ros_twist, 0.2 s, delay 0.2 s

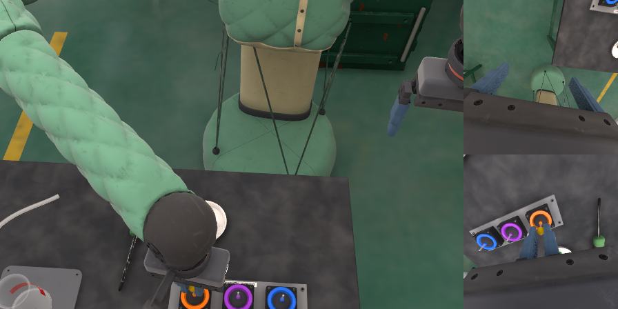R 872 -63 83, 0 0 -100, -6 -100 0, 12. L 650 261 269, 0 0 -100, 0 -100 0, 110. Camera 1102 40 809, -56 -10 -83, -17 99 0

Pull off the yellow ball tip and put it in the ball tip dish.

right_twist: {linear: {x: -0.142, y: -0.024, z: 0.048}, angular: {x: 0.00, y: 0.00, z: 0.00}}
right_gripper: {position: 0.000}
left_twist: {linear: {x: 0.002, y: 0.002, z: -0.002}, angular: {x: 0.00, y: 0.00, z: 0.00}}
left_gripper: {position: 0.110}
